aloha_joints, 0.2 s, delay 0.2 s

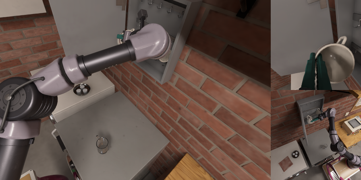R joints -50 56 -96 67 3 -136 -5, 874 263 630, 18 91 -36, 88 -31 -34, 3. Camera 526 -192 903, 51 47 -72, 75 -65 11
[-0.871, 0.977, -1.669, 1.169, 0.060, -2.379, -0.086, 0.04]

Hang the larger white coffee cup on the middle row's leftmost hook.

[-0.767, 0.974, -1.598, 1.019, 0.100, -2.375, -0.109, 0.00]
